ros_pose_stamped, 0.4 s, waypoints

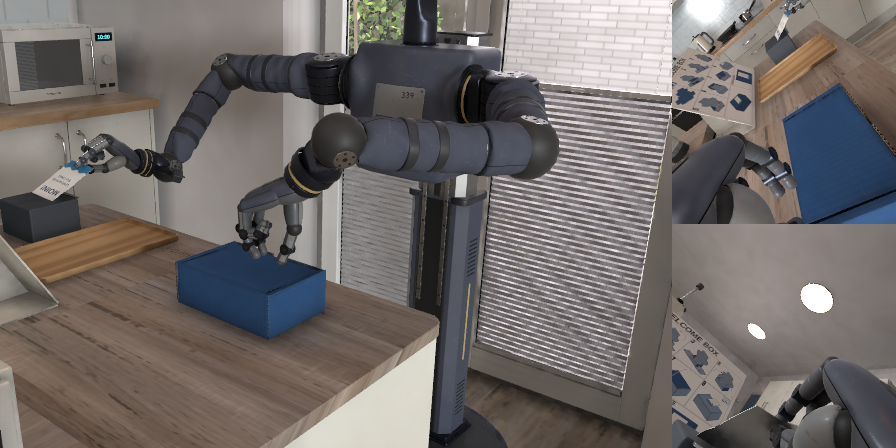R 530 -543 996, 94 -15 -31, 31 0 95, 0, tips 15 42 123, 17 52 125, 6 43 66, -9 40 59, -21 40 53. L 635 141 1004, 1 -8 -100, -17 98 -8, 25, tips 15 -27 124, 24 -67 126, 7 -67 125, -10 -40 66, -22 -39 60. Base. Camera 1328 833 1379, -73 -60 -32, -64 77 2
right_pose: {position: {x: 0.5299, y: -0.5433, z: 0.9958}, orientation: {x: 0.602, y: 0.540, z: 0.370, w: 0.458}}
right_gripper: {position: 0.0000}
right_thumb: {thumb_x: 0.0150, thumb_y: 0.0425, thumb_z: 0.1231}
right_index: {index_x: 0.0167, index_y: 0.0522, index_z: 0.1250}
right_middle: {middle_x: 0.0063, middle_y: 0.0434, middle_z: 0.0665}
right_ring: {ring_x: -0.0094, ring_y: 0.0401, ring_z: 0.0588}
right_little: {little_x: -0.0212, little_y: 0.0403, little_z: 0.0533}
left_pose: {position: {x: 0.6353, y: 0.1412, z: 1.0035}, orientation: {x: -0.087, y: 0.995, z: -0.042, w: 0.003}}
left_gripper: {position: 0.0252}
left_thumb: {thumb_x: 0.0147, thumb_y: -0.0265, thumb_z: 0.1242}
left_index: {index_x: 0.0240, index_y: -0.0665, index_z: 0.1255}
left_middle: {middle_x: 0.0066, middle_y: -0.0670, middle_z: 0.1254}
left_ring: {ring_x: -0.0102, ring_y: -0.0403, ring_z: 0.0657}
left_little: {little_x: -0.0216, little_y: -0.0387, little_z: 0.0599}
base: {forward: 0.0000, left: 0.0000, turn_left: 0.000}

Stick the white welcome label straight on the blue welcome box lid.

right_pose: {position: {x: 0.5270, y: -0.4774, z: 1.0236}, orientation: {x: 0.601, y: 0.541, z: 0.371, w: 0.457}}
right_thumb: {thumb_x: 0.0168, thumb_y: 0.0561, thumb_z: 0.1174}
right_index: {index_x: 0.0192, index_y: 0.0369, index_z: 0.1180}
right_middle: {middle_x: 0.0063, middle_y: 0.0434, middle_z: 0.0635}
right_ring: {ring_x: -0.0104, ring_y: 0.0416, ring_z: 0.0569}
right_little: {little_x: -0.0212, little_y: 0.0413, little_z: 0.0513}
left_pose: {position: {x: 0.6363, y: 0.1413, z: 1.0027}, orientation: {x: -0.087, y: 0.995, z: -0.042, w: 0.003}}
left_gripper: {position: 0.0254}
left_thumb: {thumb_x: 0.0146, thumb_y: -0.0265, thumb_z: 0.1243}
left_index: {index_x: 0.0240, index_y: -0.0666, index_z: 0.1256}
left_middle: {middle_x: 0.0065, middle_y: -0.0664, middle_z: 0.1254}
left_ring: {ring_x: -0.0098, ring_y: -0.0403, ring_z: 0.0663}
left_little: {little_x: -0.0213, little_y: -0.0388, little_z: 0.0600}
base: {forward: 0.0001, left: 0.0000, turn_left: 0.000}
